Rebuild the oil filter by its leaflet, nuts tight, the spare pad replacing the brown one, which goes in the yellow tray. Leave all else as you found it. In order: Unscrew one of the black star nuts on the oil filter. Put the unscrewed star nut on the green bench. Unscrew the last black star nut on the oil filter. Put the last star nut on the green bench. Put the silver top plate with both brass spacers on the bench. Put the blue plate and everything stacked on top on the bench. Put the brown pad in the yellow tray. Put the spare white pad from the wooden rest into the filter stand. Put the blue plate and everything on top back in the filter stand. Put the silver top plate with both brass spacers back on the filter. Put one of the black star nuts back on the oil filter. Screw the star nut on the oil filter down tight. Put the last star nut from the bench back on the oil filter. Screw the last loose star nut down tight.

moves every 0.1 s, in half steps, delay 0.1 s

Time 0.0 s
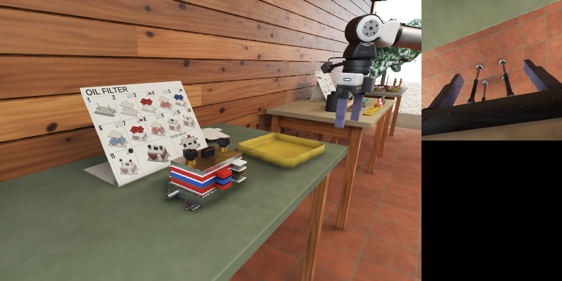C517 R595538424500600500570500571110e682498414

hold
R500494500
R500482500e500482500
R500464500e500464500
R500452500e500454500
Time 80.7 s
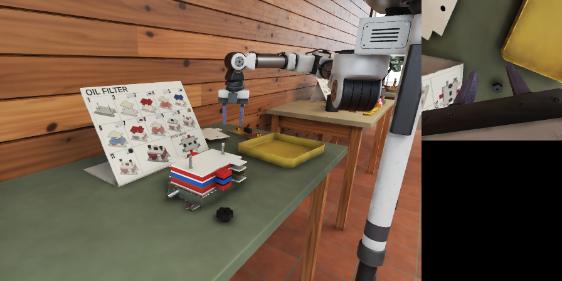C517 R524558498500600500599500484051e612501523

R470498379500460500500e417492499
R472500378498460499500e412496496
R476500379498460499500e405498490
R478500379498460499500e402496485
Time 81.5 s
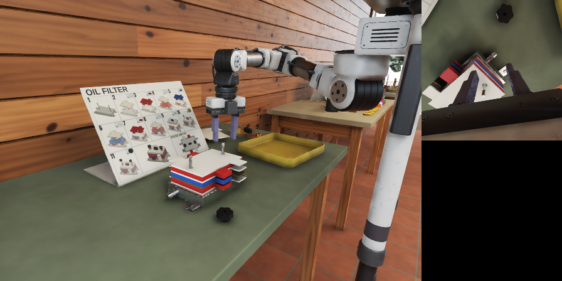C517 R513558446500600501590500543051e572498518

R489504376498460499500e391498438
R493504377500460500500e397498431
R495504384500462500500e405502425
R496504403498470499500e425502433
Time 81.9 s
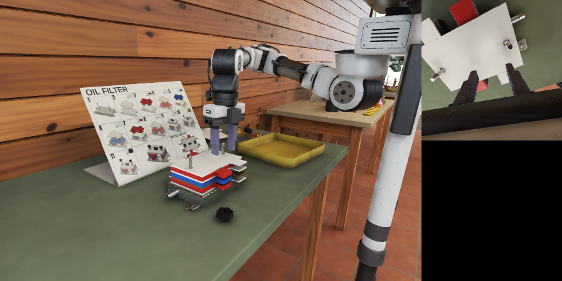C517 R511559419500600501573499568051e548497504

R499504429498478501500
R500502463499488502500
hold
hold
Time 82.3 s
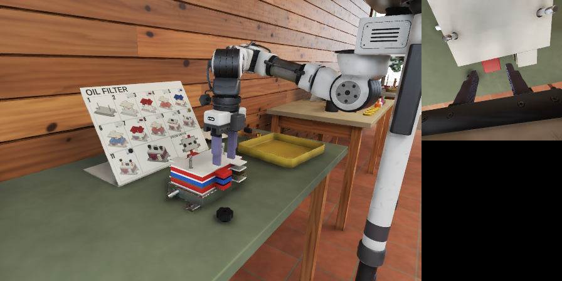C517 R511560406500600501563500578051e536497493

hold
R500500500
hold
R500512500
R498536499498500499500
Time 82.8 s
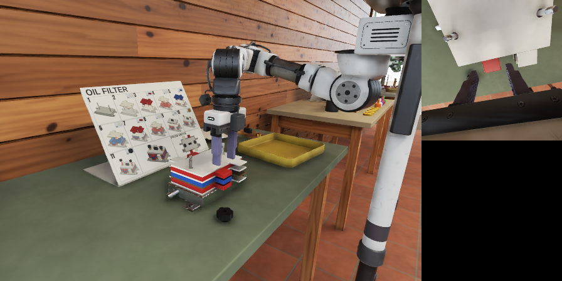C517 R511560407500600500563500578051e536497493

R498552499
R499556502
R500542500500498500500
R500522500
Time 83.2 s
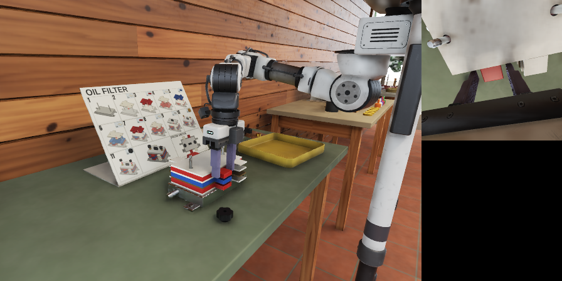C517 R511570407500600500563500578051e535503493

R500506500500500500500
hold
hold
R500500500500500500475
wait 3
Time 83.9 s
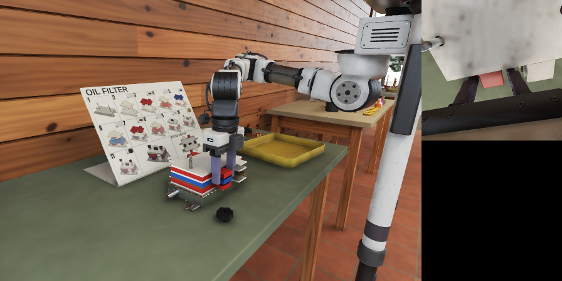C517 R511572407500600500563500578051e534504493

hold
hold
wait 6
R500498500
R500490500
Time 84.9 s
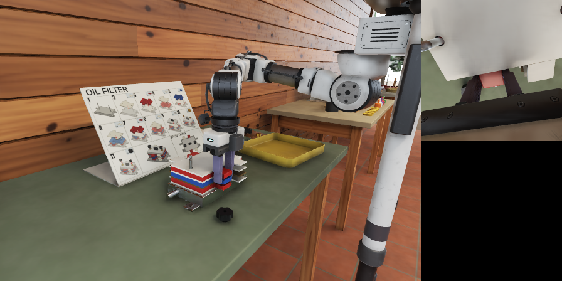C517 R511572407500600500563500578036e534504493

R500478500
R500464500e504474499
R500450500
R500444500
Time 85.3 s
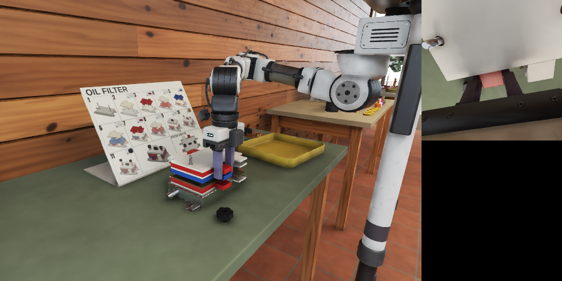C517 R511568406501600499563500578036e535502493

R500444500
R499448502
R500454500
R500474500
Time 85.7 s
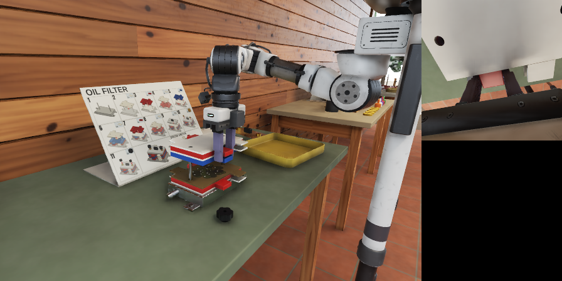C517 R511557407501600499563500578036e536497493

R498490499
hold
hold
R493494490
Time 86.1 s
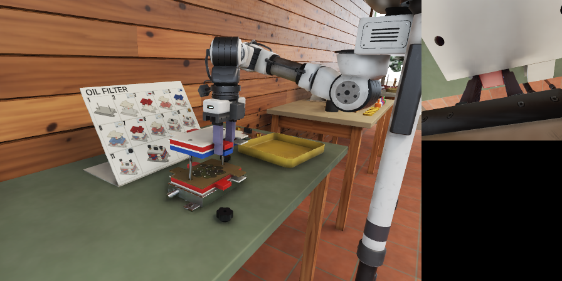C517 R511554407501600499563500578036e536496493

R484488477e484484475
R475482462503500503500
R468478451
R461478439
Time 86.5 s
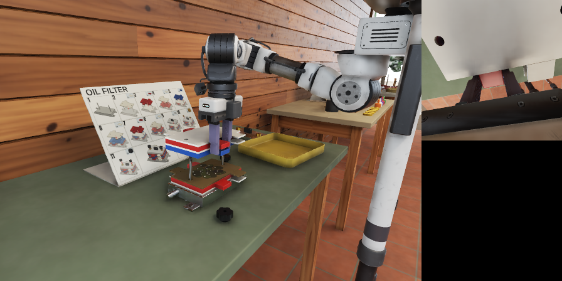C517 R507552402501600500563500578036e533494488

R453480431
R448482425e461492426
R449486423e464492421
R449492423e467498420
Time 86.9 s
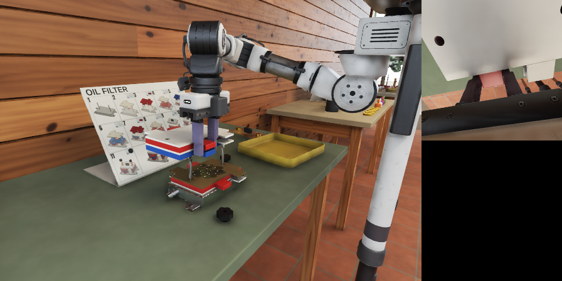C517 R498548387501600500563500578036e524492473

R447500423e470504417
R448512425e473510418
R450522428e477518421
R454534435e481520426
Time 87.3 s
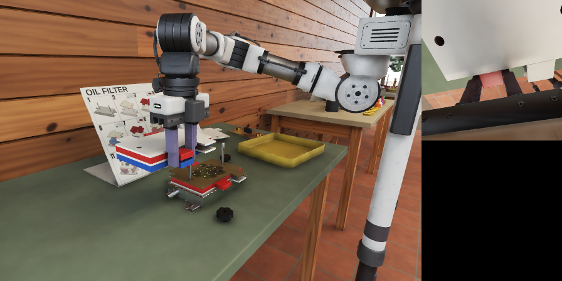C517 R486549371501600500563499578036e517494455

R460546443e486526438
R468558451e489532449
R472568459e490538454
R479578471e491542464
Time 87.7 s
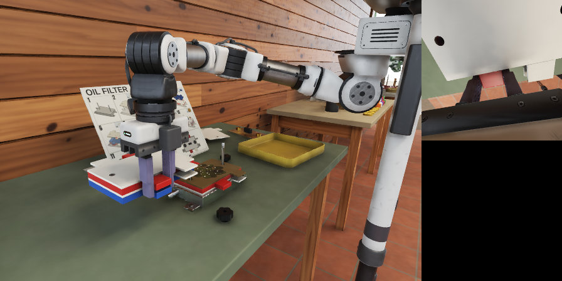C517 R478558358501600500563499578036e513500441

R485582479e494540476
R489576488e496538484
R495564495e498536493
R498550499e499526498
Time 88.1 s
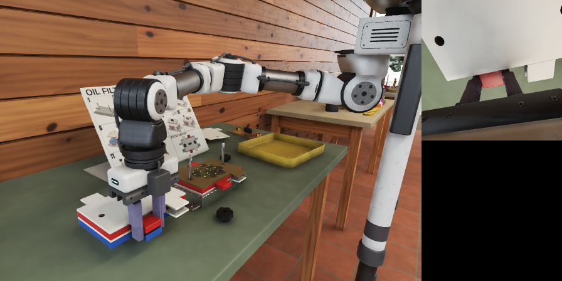C517 R474576353501600500563499578036e512509434

R500536500e501514498
R498518499e502504501
R500508500500500500515e500504500
Re500498500
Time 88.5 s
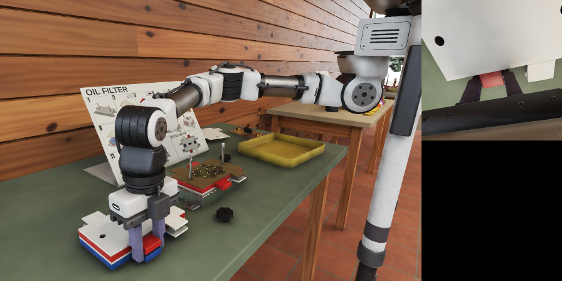C517 R474584353500600500563500578036e512514434

hold
hold
R500500500
hold
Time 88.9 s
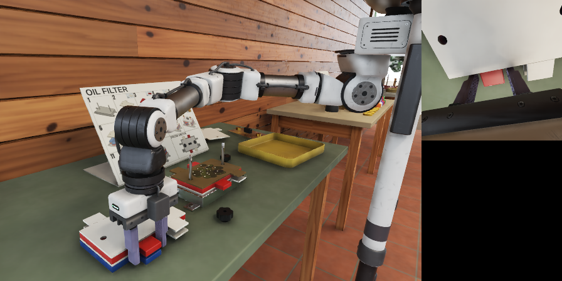C517 R474584353500600500563500578051e512513434

hold
hold
R502472501
R503442503
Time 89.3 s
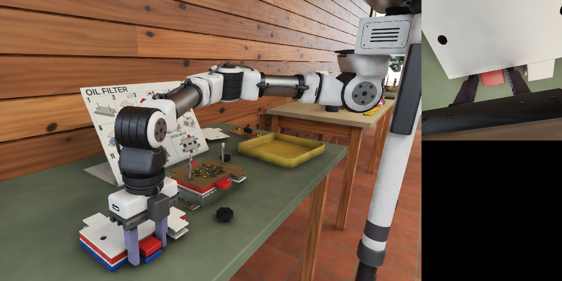C517 R474584353500600500563500578051e512513433

R509424513
R518424526e505456533
R533436551e508454558
R552450575e515460587
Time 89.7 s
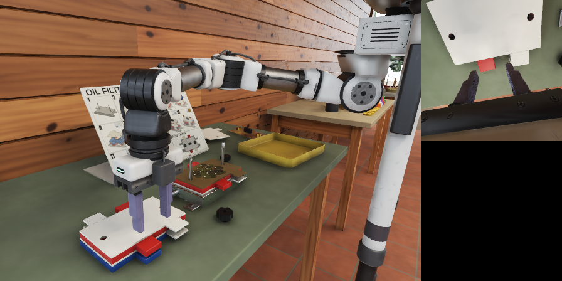C517 R477568357500600500563500578051e512506438

R562468588e521470602
R565482593e527478603
R566492596e533484603
R566498596e540488603
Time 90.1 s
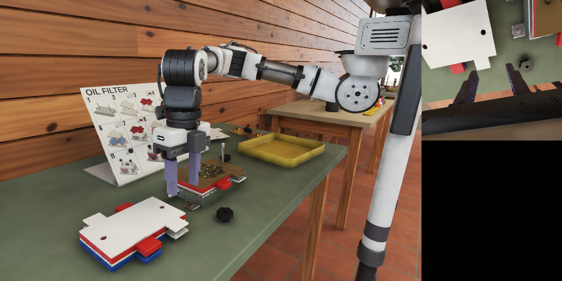C517 R490562375499600500563501578051e517499459

R566502596e545494598
R566506596e552496596
R568510596e559498594
R566512596e566502591
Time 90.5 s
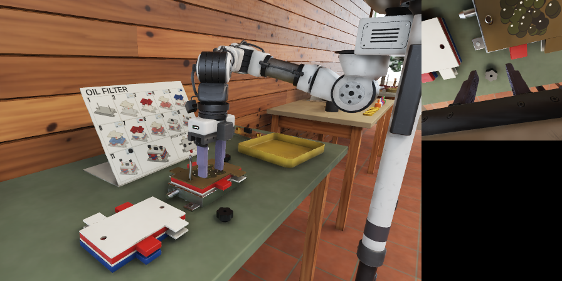C517 R504562396499600499563501578051e527497480

R565514593e571506587
R562514588e575508579
R552512573e569508565
R537510554e554506544
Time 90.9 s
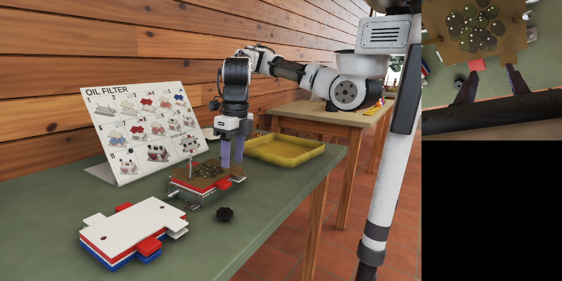C517 R518565415499600499563501578051e542498500

R519506528
hold
R502502501
hold
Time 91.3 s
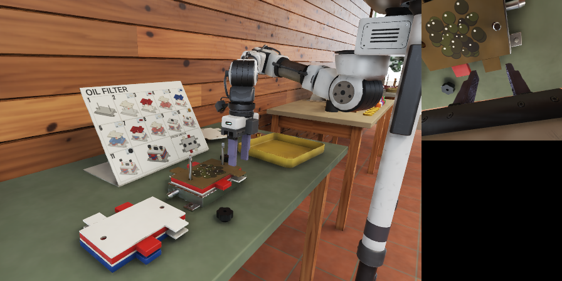C517 R522566420500600499563501578051e550498506

R500504500
R500516500502500499500
R500532500
R498538499
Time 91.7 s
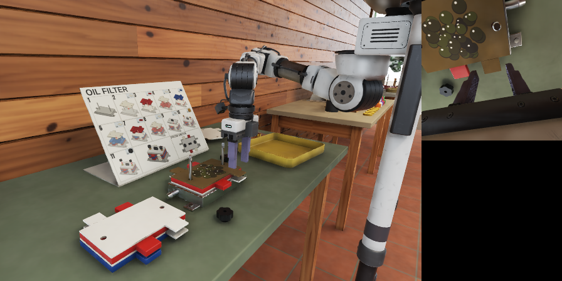C517 R522568420500600500563499578051e549499506

R500534500
R500522500
R500510500
hold
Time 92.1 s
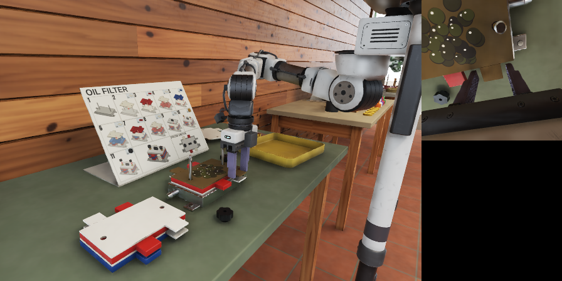C517 R522574420500600500563499578051e547503505

hold
R500500500500500500474
hold
hold
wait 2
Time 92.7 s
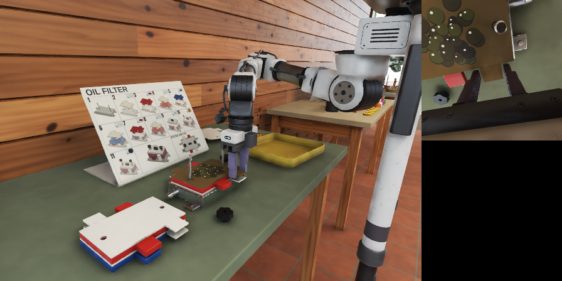C517 R522575420500600500563499578036e547503505

hold
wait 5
R500490500
R500478500
R500462500
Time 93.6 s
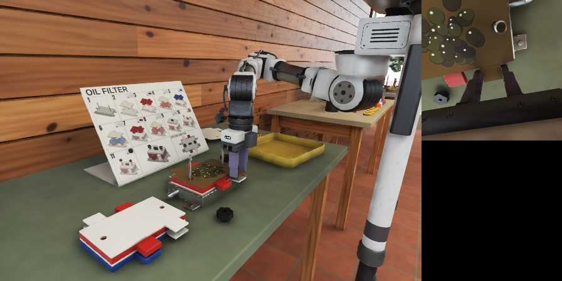C517 R522574420500600500563499578035e548502505

R500452500
R500446500e509470498
R500444500e509470498
R500446500e509472498
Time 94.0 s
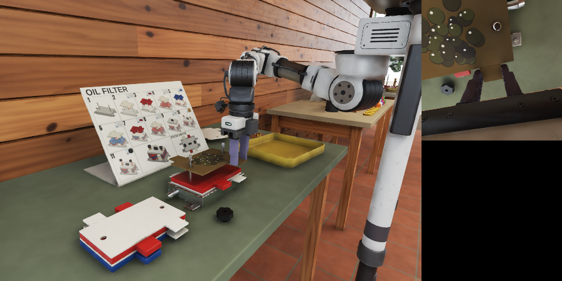C517 R522564420500600500563499578035e549498505

R500456500
R500474500
hold
hold
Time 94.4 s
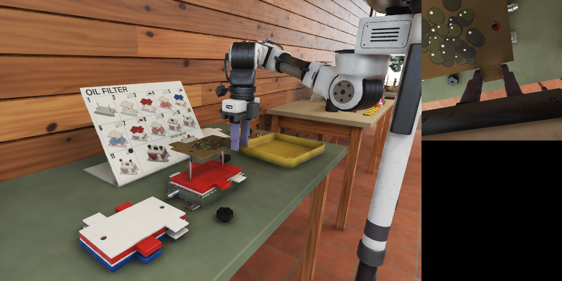C517 R522555420500600500563499578035e551493505

R500500500
R501496504
R504482524500492500500
R509470548500482500500
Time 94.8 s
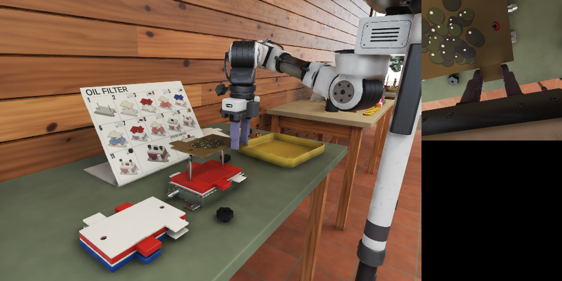C517 R522554421500600500562499578035e551493505

R517472580500470500500
R522484606500462500500
R529494616500458500500
R535502618502456501500e628548549
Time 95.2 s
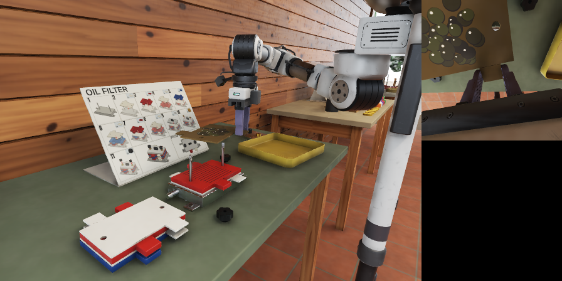C517 R526549440500600500542500591035e567498516

R541508618502456499500e642524536
R544510616502454499500e645516522
R549514614502454501500e652508508
R554518609500456500500e645512493
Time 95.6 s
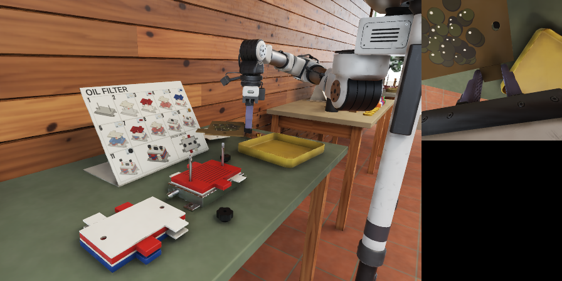C517 R535551465500600500509500600035e597506524

R559518606500456500500e638518481
R562520605502454501500e631516471
R565524601502454501500e621524463
R570526599502456499500e616516456
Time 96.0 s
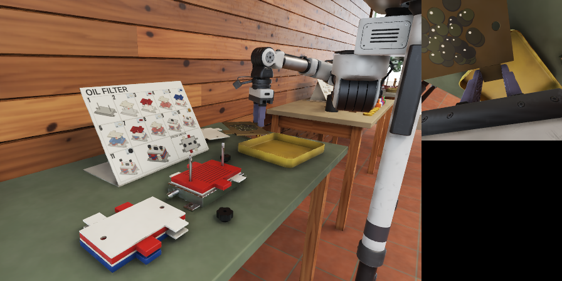C517 R548555488499600500476500597035e628510521

R573532595501458498500e606506449
R576534590500458500500e597516444
R576538584502458501500
R572544576502462501500
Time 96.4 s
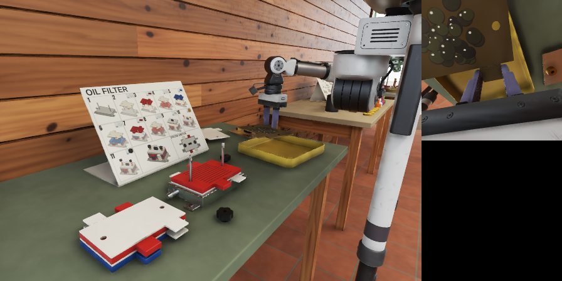C517 R565562508500600500446500584035e652514510

R556548558501472498500
R538546536501482498500
R517528515502490501500
R505508505500496500500
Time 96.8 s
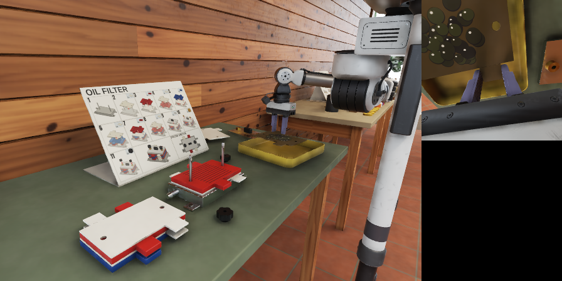C517 R575572518500600500432500573035e663522501

R500500500
hold
hold
hold
R502524499e505504495
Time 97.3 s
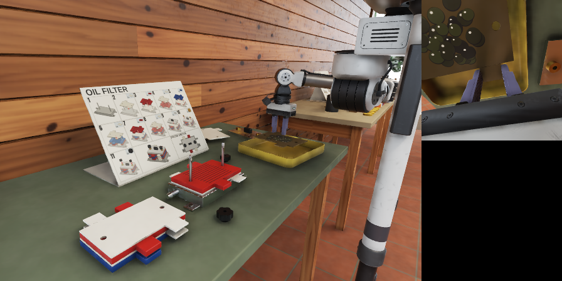C517 R576572518500600500431500572035e663523501

R504546499
R502554499
R500548500
R500530500
